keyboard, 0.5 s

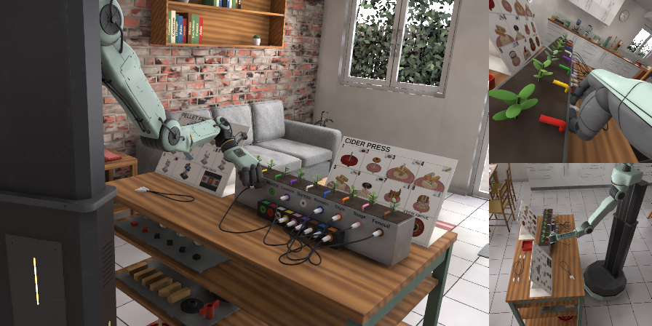R 64 532 1517, 27 96 -4, 53 -18 -83, 0, tips 19 42 128, 25 67 130, 8 54 76, -14 51 67. Base. Camera 1468, 2 28 96, 100 -5 0

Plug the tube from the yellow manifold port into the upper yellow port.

> a3 f1 s4 q2
